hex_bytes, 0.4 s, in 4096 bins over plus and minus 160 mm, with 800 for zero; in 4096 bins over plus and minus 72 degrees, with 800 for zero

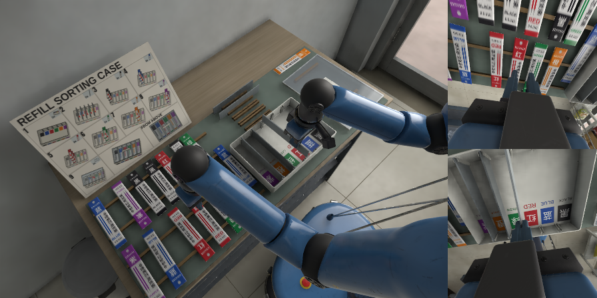R 180 737 429, -4 100 4, 76 0 66, 2. L -90 722 244, 0 100 0, 74 0 67, 22. Base. Camera 830, -4 87 48, 100 5 0

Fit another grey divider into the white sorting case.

80880185C80381C80EFFF800800800800800800C50800800800
